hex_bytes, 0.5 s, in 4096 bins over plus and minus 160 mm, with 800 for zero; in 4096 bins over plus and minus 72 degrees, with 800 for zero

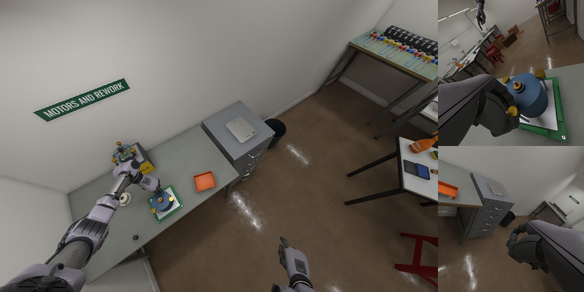R 260 772 -77, 0 100 0, 31 0 95, 0, tips 32 78 94, 26 110 121, 5 41 64, -11 37 59, -27 36 54. L -374 915 223, -1 100 0, -95 -1 30, 17, tips 14 -31 124, 22 -63 125, 5 -63 125, -11 -40 63, -27 -37 56. Base. Camera 1018, 0 87 50, 100 0 0

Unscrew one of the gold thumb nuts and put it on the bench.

800800800800800800FFF8008008008008008008008008008008008008008008007FC7EE8027F78121C4F8B8008008008008127F78008008007FE7F17CD7FF7F97D8800800800
